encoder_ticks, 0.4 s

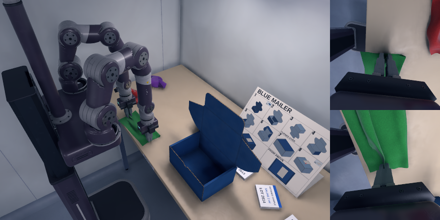R joints -22 21 63 96 15 0 96, 293 -93 20, 0 0 -100, 100 2 0, 2. L joints -12 15 72 93 33 0 -111, 285 140 17, -1 0 -100, 100 1 -1, 10. Torso joints 811. Base. Camera -64 -870 951, 38 65 -66, 85 -53 -3
1795,2285,2770,3137,2222,2049,3141,2,1909,2216,2871,3112,2426,2048,791,10,811,0,0,2048

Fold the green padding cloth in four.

1795,2288,2766,3141,2222,2047,3141,4,1910,2212,2866,3122,2425,2048,791,9,811,0,0,2048
